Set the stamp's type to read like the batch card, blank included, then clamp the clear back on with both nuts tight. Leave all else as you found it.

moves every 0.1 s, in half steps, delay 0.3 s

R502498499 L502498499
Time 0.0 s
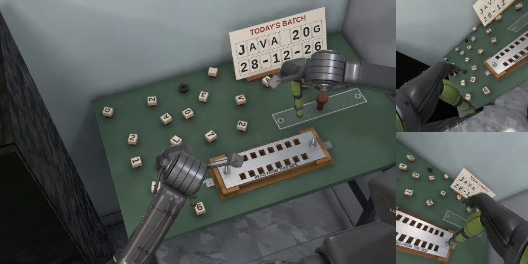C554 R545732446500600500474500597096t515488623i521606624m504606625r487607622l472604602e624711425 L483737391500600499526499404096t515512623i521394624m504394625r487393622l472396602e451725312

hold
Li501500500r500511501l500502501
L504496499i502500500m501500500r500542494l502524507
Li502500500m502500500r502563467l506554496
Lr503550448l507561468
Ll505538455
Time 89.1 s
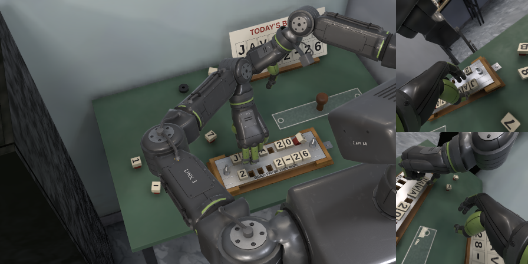C554 R527750470500600500401500485036t515521625i524573625m506572626r490540566l479539560e615699437 L517765426500600500465500594032t515476625i524429626m506429626r490459565l478460558e474706389

R413496415 L469450424500426500500
R414496414500502500500 L468476416499418498500
R416498416500504500500e433492487 L470494418499416498500
R418500416e428492483 L470498418499416498500
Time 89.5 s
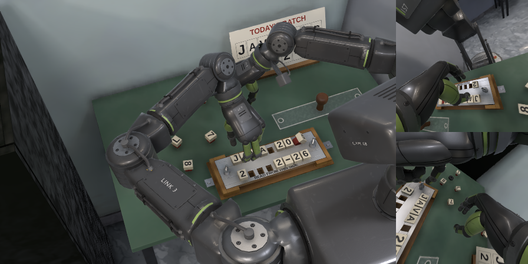C554 R511749454500600501401500486036t515521625i524573625m506572626r490540566l479539560e608699437 L513749416499600501434499575037t514479625i524427626m506427626r490460566l479460559e459700380

R422510421501502502500e428502476 L471500420500418497500
R427524424500504503500e427508472 L471500420500418497500
R443542440e440522469 L472498421499420498500
R462556458 L474500425499424498500
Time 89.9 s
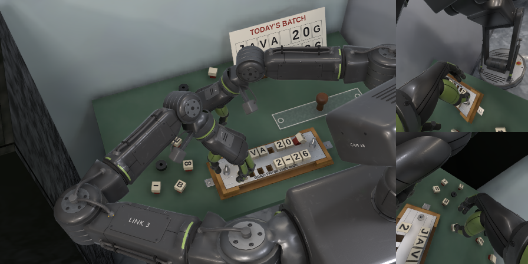C554 R492750436501600500401501488036t515521625i524573625m506572626r490540566l479539560e593698434 L506748397499600500402499521037t515479625i524427626m506427626r490460566l479460559e440699352

R485552479 L482504441500440500500
R497540492 L488506459498458501500
R503522500 L495506479498478501500
L498506494
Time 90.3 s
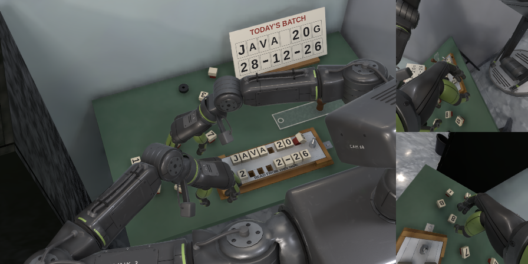C554 R480762424500600500401500490036t515521625i524573625m506572626r490540566l479539560e580704427 L499748380500600501408500460037t515479625i524427626m506427626r490460566l479460559e434689312

L500504500
L502502499
L503500498500500500500
L503498498
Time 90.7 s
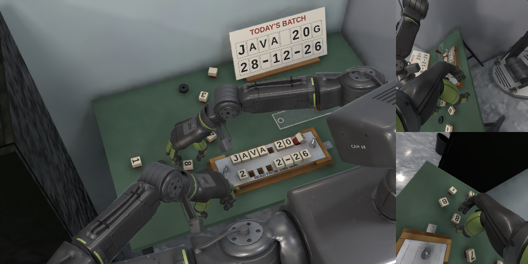C554 R480765424500600500401500490036t515521625i524573625m506572626r490540566l479539560e579706426 L498749377499600500413499451037t515479625i524427626m506427626r490460566l479460559e435687307

hold
R502498499
hold
hold
L504498499
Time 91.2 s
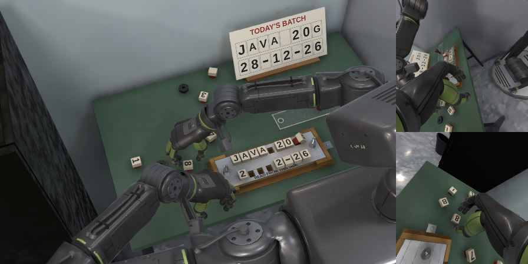C554 R480765424500600500401500490036t515521625i524573625m506572626r490540566l479539560e579706426 L498750377500600500413500451037t515479625i524427626m506427626r490460566l479460559e435687307

R504498499 L506498501
hold
hold
hold
R504496499
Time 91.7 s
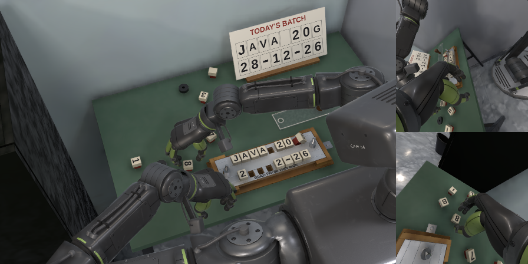C554 R480765424500600500401500490036t515521625i524573625m506572626r490540566l479539560e579706426 L499750377500600500413500451037t515479625i524427626m506427626r490460566l479460559e435687308

R507496502 L506498501 B500501502
R509498506500502500500 L508498504500502500500 B500502504
R512498506 L510498507 B500502505
R516498508500502500500 L512498509500502500500 B499503507
R522496513500504500500 L515498511500504500500 B499503509
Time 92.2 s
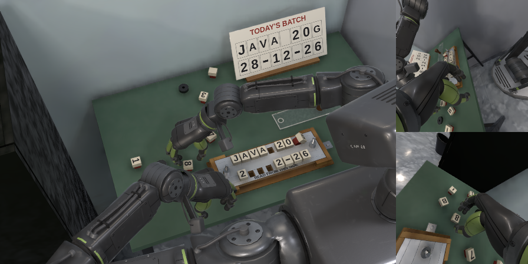C554 R480765424500600500401500489036t515521625i524573625m506572626r490540566l479539560e580706426 L499750377500600500413499451037t515479625i524427626m506427626r490460566l479460559e435687308

R523496515500506500500 L517498513500504500500 B499504511
R526498518 L519498516500506500500 B499505512
R528498521502504499500 L522498516500506500500 B499506513
R531498522502506499500e528492514 L523498518500506500500 B499506515
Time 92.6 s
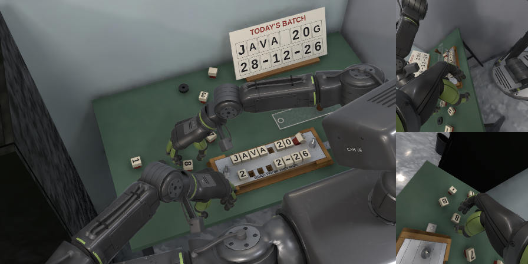C554 R480765424500600500401500490036t515521625i524573625m506572626r490540566l479539560e580706428 L499750377500600500413500451037t515479625i524427626m506427626r490460566l479460559e433690308

R535498524500508500500e532492516 L525496521500506500500 B499506517
R539498526498508501500e535494517 L527496523501506502500 B499507518
R543498528500508500500e539498516 L529498523501508502500 B498507518
R542498531500508500500e541500515 L531498525500508500500 B498508520
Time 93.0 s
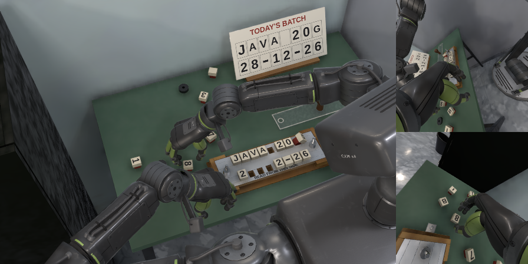C554 R480765424500600500401500490036t515521625i524573625m506572626r490540566l479539560e579705430 L499750377500600499413500451037t515479625i524427626m506427626r490460566l479460559e432693309

R544498530500508500500e541498515 L531498525500508500500 B498508521
R545496531500508500500 L530498527500510500500 B499509522
R546498533500508500500 L531498529500510500500e503512555 B498509522
R549498536500510500500 L534498530500508500500e504508556 B498509523
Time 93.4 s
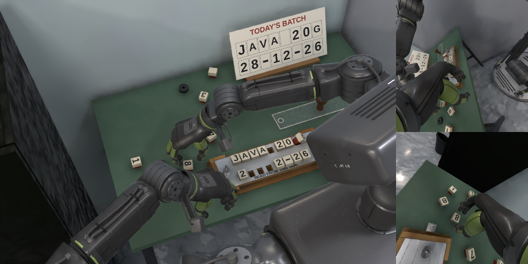C554 R480765424500600500401500490036t515521625i524573625m506572626r490540566l479539560e579704433 L499750377500600500413499451037t515479625i524427626m506427626r490460566l479460559e430697310

R552498537500510500500 L537498530500508500500 B498509524
R550498535500510500500 L537498530500510500500 B498509524
R549498536500510500500 L534498532500510500500 B498509524
R549498536500508500500 L534496530503510500500 B498509524
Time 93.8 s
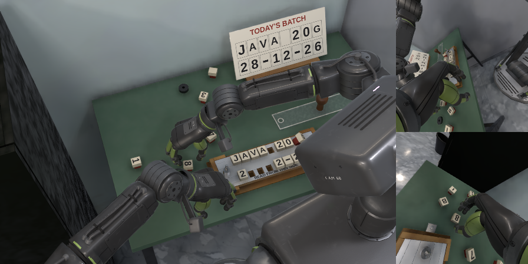C554 R480765424500600500401500490036t515521625i524573625m506572626r490540566l479539560e579703436 L499750377500600499413500451037t515479625i524427626m506427626r490460566l479460559e428700311

R550498535500508500500 L534496530503510500500 B498510524
R550498535500510500500e545490511 L534498530500510500500 B498510524
R548498534500510500500 L534498530500508500500 B498509523
R548498534500510500500 L531498529500508500500 B498508522
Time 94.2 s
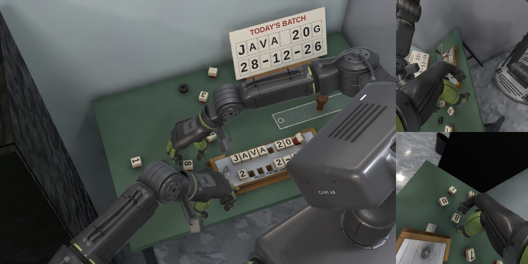C554 R480765424499600500401499489036t515521625i524573625m506572626r490540566l479539560e579703437 L499750377500600500413500452037t515479625i524427626m506427626r490460566l479460559e428702311

R548498534500508500500 L533498528500508500500 B498509522
R545498531500508500500 L533498528500508500500 B498509522
R541498529500508497500 L529498526500508500500 B499508521
R539498529500508497500 L527498523500508500500 B499507520
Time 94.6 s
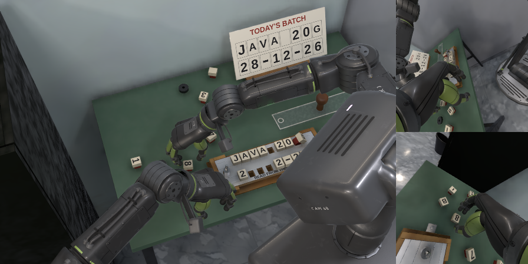C554 R480765424499600500400499490036t515521625i524573625m506572626r490540566l479539560e579702438 L499750377500600500413500451037t515479625i524427626m506427626r490460566l479460559e429704310

R537498527500508500500 L525498524501508502500 B499507518
R538498524500506500500 L524498522501508502500 B498507517
R535496524500506500500 L523498518502506499500e511496532 B498506516
R530496520500506500500 L521498515502506499500 B499506515
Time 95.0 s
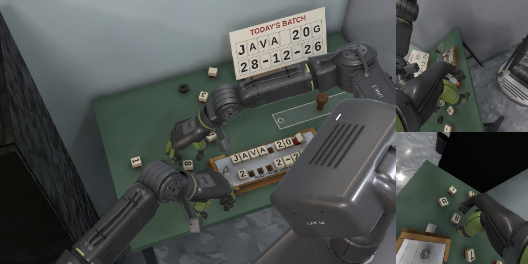C554 R480765424500600500401500490036t515521625i524573625m506572626r490540566l479539560e577701438 L498750377500600499413500451037t515479625i524427626m506427626r490460566l479460559e430706310

R526498518500506500500 L519498516500506500500 B499505513
R522500516500504500500 L515498514500504500500 B499505511
R519498513500504500500 L514498512500504500500 B499504510
R517498510 L512498509 B500503508
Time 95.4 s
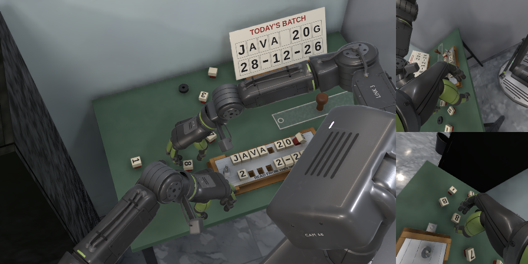C554 R480765424500600500401500490036t515521625i524573625m506572626r490540566l479539560e578700438 L499750377500600500413500451037t515479625i524427626m506427626r490460566l479460559e431705308

R513498508500502500500 L509498506500502500500 B500502507
R509498506500502500500 L508498504 B500502505
R507498502e501492502 L504498502 B499501503
hold
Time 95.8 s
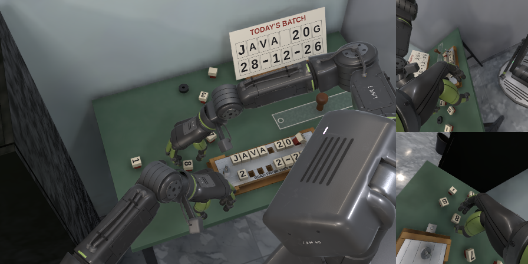C554 R480765424500600500401500489036t515521625i524573625m506572626r490540566l479539560e577700438 L498750377500600500413500451037t515479625i524427626m506427626r490460566l479460559e432705308

hold
hold
hold
hold
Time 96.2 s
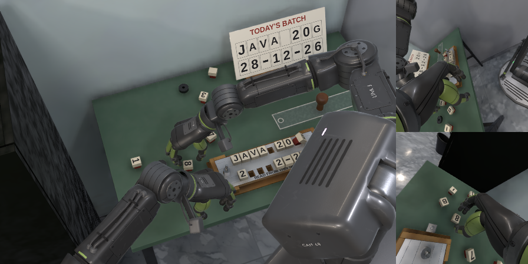C554 R480765424500600500401500489036t515521625i524573625m506572626r490540566l479539560e577698438 L499750377500600500413500451037t515479625i524427626m506427626r490460566l479460559e432706307

L500498497
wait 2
R498500497
hold
R495502496
R495504496500502500500
R496508495
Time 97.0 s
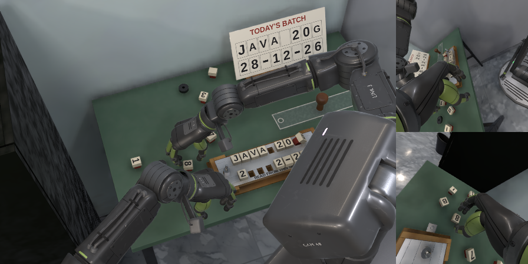C554 R480765424500600500401500489036t515521625i524573625m506572626r490540566l479539560e577699438 L499750377500600499413500451037t515479625i524427626m506427626r490460566l479460559e432706307

R499512496
R500514497
R500514497t500505500i500496500m500495500
R500510497
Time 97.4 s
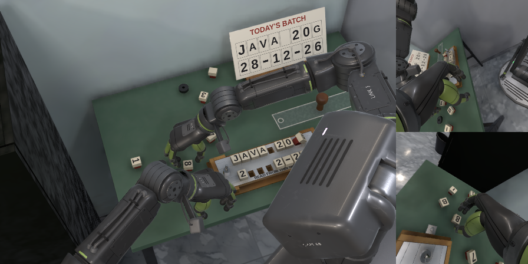C554 R479766424500600500400500490036t515521625i524573625m506572626r490540566l479539560e576699437 L499750377500600499413500451037t515479625i524427626m506427626r490460566l479460559e432706307

R500506497t500505500i500496500m500494500
Rt500505500i500496500m500494500
Rt500505500i500496500m500494500
Rt499500500i500496501m500499500
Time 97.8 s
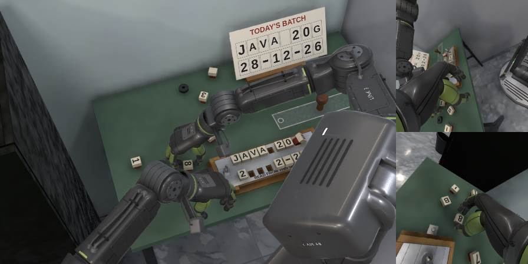C554 R479770424500600500400500490028t515525625i524569625m506568626r490540566l479539560e575701437 L499750377500600499413500451037t515479625i524427626m506427626r490460566l479460559e432706307

Rt500500499i500496500m500500499
R502498499t500503499i499499500m500497499
Rt501508498i499499499m500495498l500500499
R502496496t501513497i499497498m500494498r500500497l501500497
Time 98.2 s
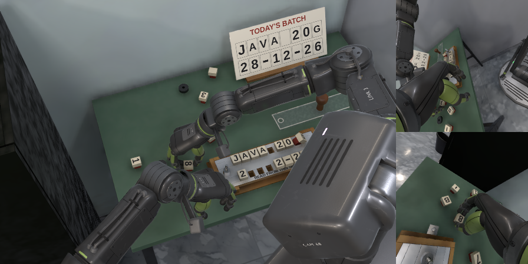C554 R479770423500600500400500490023t515527625i524566626m507564626r490540566l479539560e575701437 L499750377500600499413500451037t515479625i524427626m506427626r490460566l479460559e432706307

R505486496500494500500t501514497i499495499m499493498
R512472496502484499500i499495499r500500497l501501497
R530446493502464499500r500500497l501500497
R546426488499444498500i500494498l500500498
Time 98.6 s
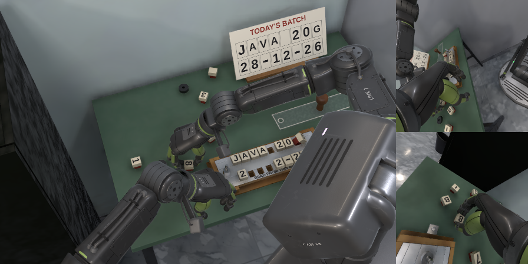C554 R479770423500600500400500490021t515528624i524565625m507563625r490540565l479539559e576701437 L499750377500600499413500451037t515479625i524427626m506427626r490460566l479460559e432706307

R561430488497428500500t500512497m500493497r500500497l500500498
R568450485498416501500
R573472484497410500500r500501497l500501498
R573488484497408500500
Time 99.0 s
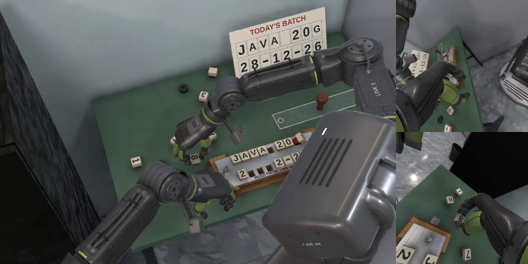C554 R485760423501600501406501466020t516529624i523565625m506563626r490540561l479539555e580696438 L499750377500600499413500451037t515479625i524427626m506427626r490460566l479460559e432706307

R573496484497408500500e493502500
R573498484499410498500m500493497r499501498l500501499e484498502
R573498484499410498500e484498502
R571502485499414498500
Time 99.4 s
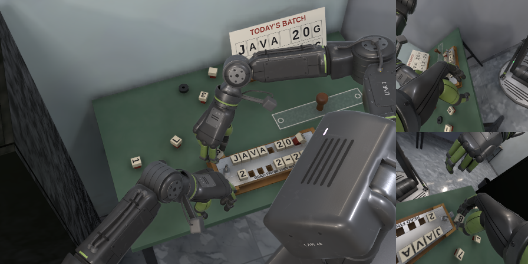C554 R500753420499600501446500416020t515529625i524564625m506563626r491541558l479540553e585696438 L499750377500600499413500451037t515479625i524427626m506427626r490460566l479460559e432706307

R558516487500432497500i499495499r500502499l500501499
R540532490499452496500
R521538495500472497500
R508534497
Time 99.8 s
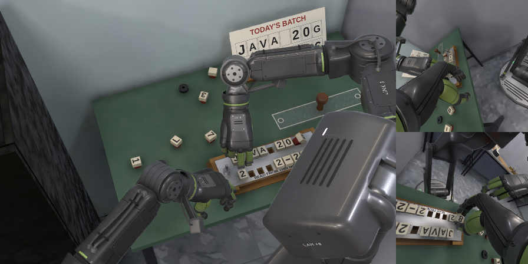C554 R517754417498600500516500401020t515529625i524564625m506563626r490542556l478541552e584696438 L499750377500600499413500451037t515479625i524427626m506427626r490460566l479460559e432706307

R503522498
hold
hold
R499498496500500500500
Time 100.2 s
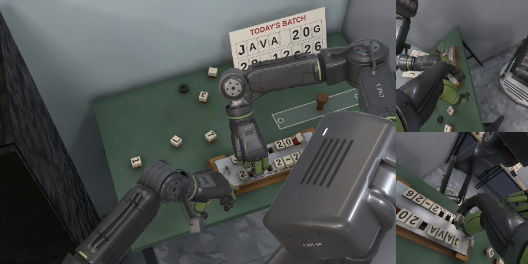C554 R521761416500600500533500405020t515529625i524564625m506563626r490543556l478542551e582698438 L499750377500600499413500451037t515479625i524427626m506427626r490460566l479460559e432706307

hold
hold
hold
hold
hold
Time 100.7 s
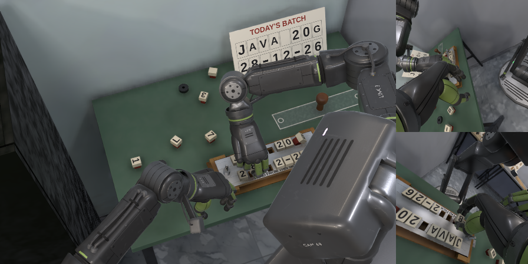C554 R521763416500600500532500405020t515529625i524564625m506563626r490543556l478542551e582699438 L499750377500600499413500451037t515479625i524427626m506427626r490460566l479460559e432706307

R499496496
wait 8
R499500498500496500500
R499500498500490500500
R499500498500488500500
R496500498500490500500
R498504497
R500510497
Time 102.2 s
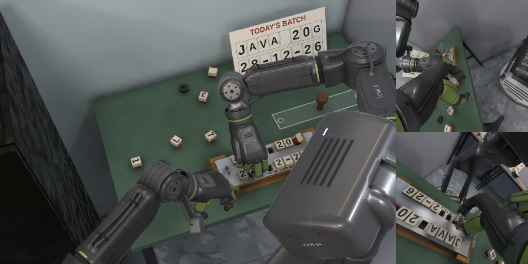C554 R521763416500600500536500407020t515529625i524564625m506563626r490543556l478542551e581699438 L499750377500600499413500451037t515479625i524427626m506427626r490460566l479460559e432706307

R500514497
R500516497
R500514497t499510498i499496499
R500508497t499508498i499497499m500494498
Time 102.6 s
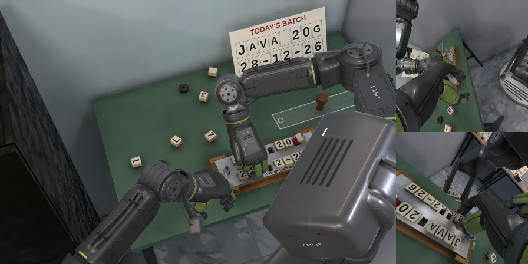C554 R521764416500600500540500408020t515529625i524564625m506563626r490543556l478542551e579700437 L499750377500600499413500451037t515479625i524427626m506427626r490460566l479460559e432706307

R499502498
Rt500509498
R500498497
hold
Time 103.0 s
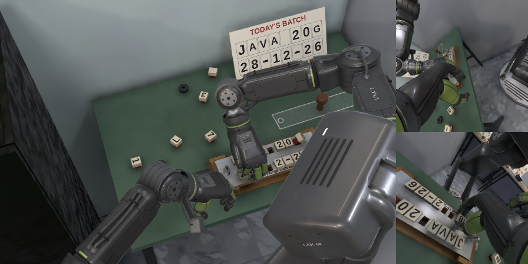C554 R521768416500600500540500408020t515528625i524564625m507563626r490543556l478542551e579701437 L499750377500600499413500451037t515479625i524427626m506427626r490460566l479460559e432706308

Rt500507498i500498499m499496498
Rt500502500i500499500m500498500
Rt500499500i500501500m500501500
Rt500497500i500503500m501503500
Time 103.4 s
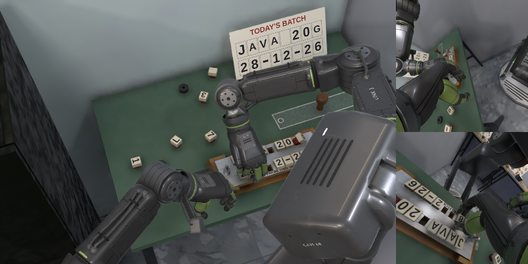C554 R521768416500600500540500408021t515528625i524564625m507563626r490543556l478542551e579702437 L499750377500600499413500451037t515479625i524427626m506427626r490460566l479460559e432706308

Rt500495500i500505500m500505500
Ri500505500m500507499r500498504l501498502
Ri500503500m500505499r500499503l501497503
Rt500500499m500502499r500498507l500499504
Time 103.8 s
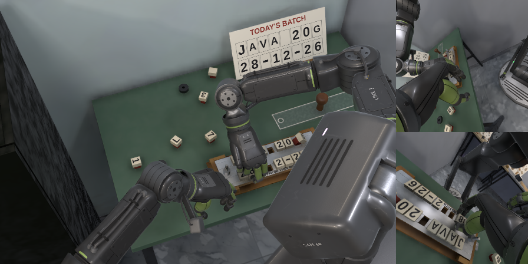C554 R521768416500600500540500408024t515526625i524566625m507565626r490543556l478542551e579702437 L499750377500600499413500451037t515479625i524427626m506427626r490460566l479460559e432706308

Rr500499504l500499503
Rm500499500
R500496497r500500502l500500502
R496486498500502500500l500500502e497488502
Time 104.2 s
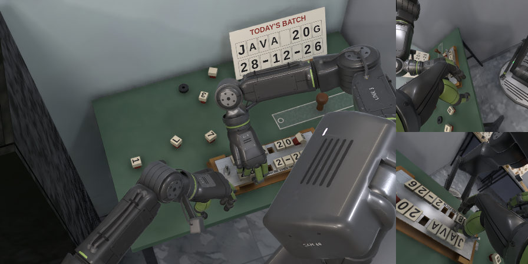C554 R521768416500600500540500408033t515522625i524570625m507571625r490542560l479539554e579701437 L499750377500600499413500451037t515479625i524427626m506427626r490460566l479460559e432706308

R490472500500506500500r500500502
R468458504502520499500r500500502l501500502
R442452505502538499500t500498500i500502500m500502500
R414466508501554502500r500499501l501500502
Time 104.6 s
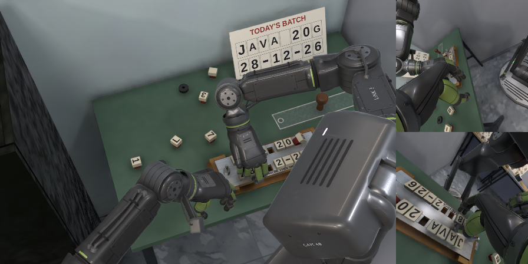C554 R520767416500600500539500408032t515523624i524570625m507570625r490541564l478539557e579700437 L499750377500600499413500451037t515479625i524427626m506427626r490460566l479460559e432706307

R395486513501566502500l500500501
R389498515500572500500e449504495
R386500514503574500500
R386500514503574500500
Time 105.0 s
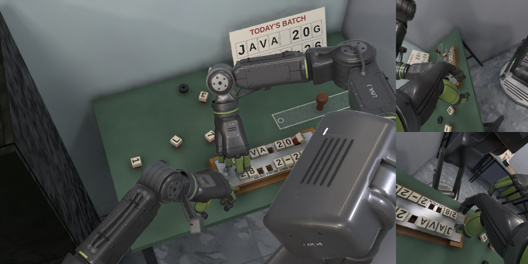C554 R508759418500600500514500401035t515522624i524572625m507571625r490541566l479539559e574698438 L499750377500600499413500451037t515479625i524427626m506427626r490460566l479460559e432705307

R386500514501574502500
R386500514502574503500e447498489
R386500514504574502500
R388498513504572502500
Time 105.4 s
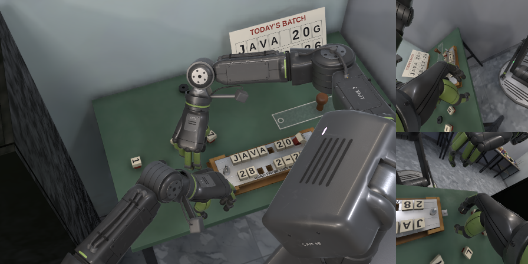C554 R480758422501600499453500412036t515521624i524572625m507572625r490540566l479539559e560700435 L499750377500600499413500451037t515479625i524427626m506427626r490460566l479460559e432705307

R395500513504568502500
R418512510504554502500
R445522506502538503500
R472526503501520502500
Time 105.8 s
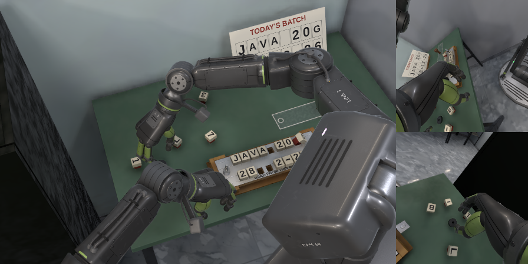C554 R459758425501600499418500443036t515521624i524572625m507572625r490540566l479539559e550699433 L499750377500600499413500451037t515479625i524427626m506427626r490460566l479460559e432706308

R493526500e487508489
R502518499
hold
hold
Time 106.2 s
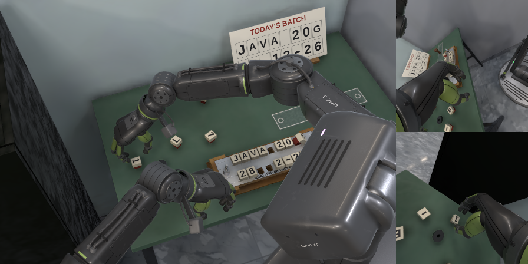C554 R445762427500600499405500470036t515521624i524572625m507572625r490540566l479539559e541699429 L498750377500600500413500451037t515479625i524427626m506427626r490460566l479460559e432706308

hold
R499502498
R494506499
R496512498500502500500
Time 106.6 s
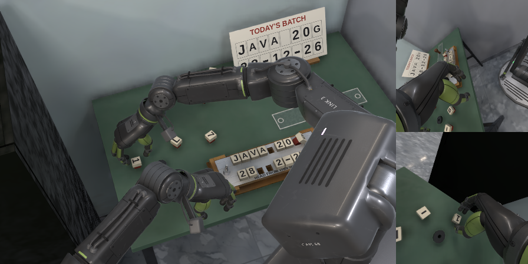C554 R445765427500600500405500470036t515521624i524572625m507572625r490540566l479539559e541700428 L499750377500600500413500451037t515479625i524427626m506427626r490460566l479460559e432705307

R500516497
R503516498
R502514499t500504500i500496500m500496500
R502510499
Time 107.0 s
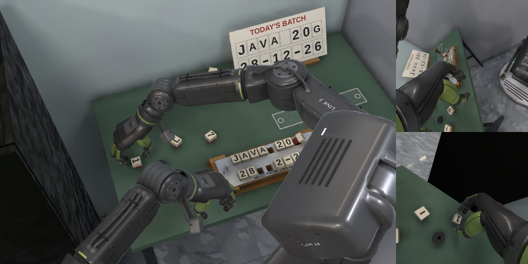C554 R444767427500600500404500471036t515521624i524572625m507572625r490540566l479539559e539701427 L498750377500600500413500451037t515479625i524427626m506427626r490460566l479460559e432705307

R500506497t500504500i500496500m500496500
Rt500503500i500496500m500496500
Rt500503500i500496500m500496500
Rt500503500i500496500m500496500
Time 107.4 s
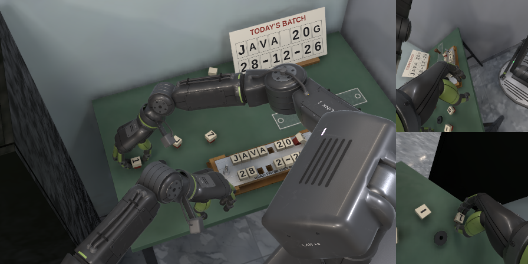C554 R444771427500600500404500471028t515525624i524568625m507568625r490540566l479539559e539703426 L499750377500600500413500451037t515479625i524427626m506427626r490460566l479460559e432705307

Rt500503500i500495500m500496500
Rt500499500i499500500m499500500
Rt501504499i499499499m499499499
Rt501509498i499497499m500497499r500500498l500500498
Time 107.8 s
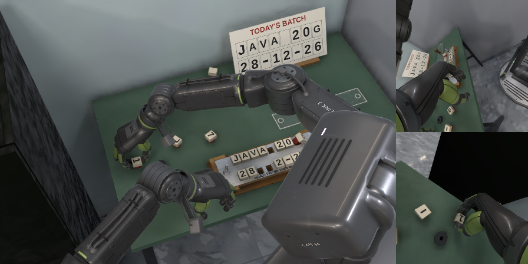C554 R444771427500600500404500471023t515527624i524564626m507564625r490540566l479539559e539703426 L499750377500600500413500451037t515479625i524427626m506427626r490460566l479460559e432705307

Rt501512497i500495498m500495498r500500497l501500497
Rt501510498i500495499r500500497
R504498499t501510498i499494499m500495498r500500497l501501497
Rr500500497
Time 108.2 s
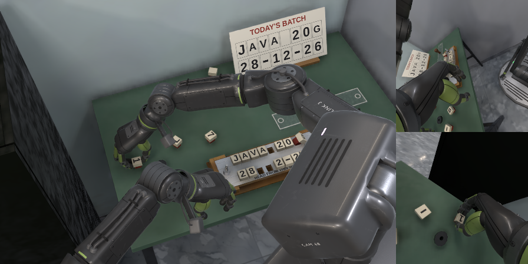C554 R444771427500600500404500471021t515528624i523564625m506564625r490540564l479539558e539703426 L498750377500600500413500451037t515479625i524427626m506427626r490460566l479460559e432705307

Rr500500497l500500498
Rr500500497l500500498
hold
R506490498500498500500r500501498l500501498
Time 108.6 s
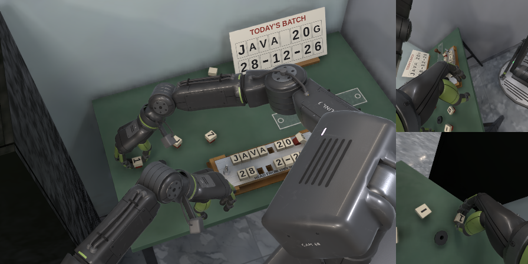C554 R444771427500600500404500471021t515528624i523564625m507564625r490540561l479540555e539703426 L499750377500600500413500451037t515479625i524427626m506427626r490460566l479460559e432705307

R510480497500494500500
R530458497500484500500
R558432495500470500500t500510497i500495498r499501499l500501499
R584424493500458500500
